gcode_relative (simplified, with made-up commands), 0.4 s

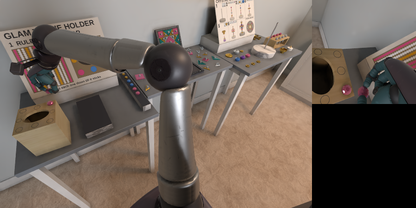R 603 211 195, -1 0 -100, 78 62 -1, 8, tips 18 30 107, 18 62 108, 6 44 65, -10 43 57, -22 41 52. Base. Camera 10 110 578, 59 -38 -71, -54 -84 0

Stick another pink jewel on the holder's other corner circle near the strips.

G91 G1 X5.9 Y71.1 Z-31.2 A0.1 B-0.3 C-0.7 S0.0
